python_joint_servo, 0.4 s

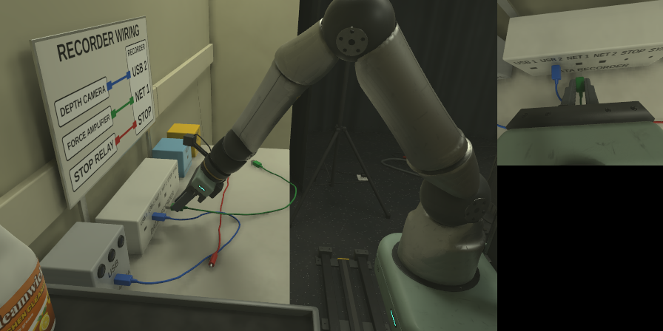R joints -21 34 -43 121 115 30 -114, 605 -107 59, 67 -1 -74, -1 -100 0, 16. Torso joints 437. Base. Camera 367 643 537, 9 -90 -44, -99 -10 2
arm.servo_j([-0.369, 0.594, -0.746, 2.113, 2.011, 0.521, -1.996])
arm.gripper.move(0.016)
torso.move(0.437)
base.move(0.000, 0.000, 0.000)

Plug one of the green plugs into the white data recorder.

arm.servo_j([-0.350, 0.607, -0.721, 2.058, 1.942, 0.496, -1.916])
arm.gripper.move(0.000)
